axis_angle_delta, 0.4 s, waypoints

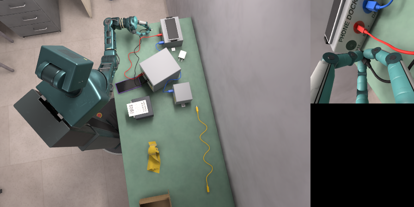R 578 206 62, 62 -61 -50, -36 35 -86, 4, tips 0 -7 148, 10 6 151, -11 6 150. Base. Camera 100 -339 1253, 14 14 -98, 71 -71 0

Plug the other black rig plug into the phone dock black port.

position: 3.6 -0.3 -1.9; rotation: 0.05 -0.37 0.93 7.8; gripper: 2.5; thumb: 0.0 0.3 -0.1; index: -4.1 -1.5 -3.9; middle: 4.0 -1.3 -3.5
base: 0.0 0.0 0.0
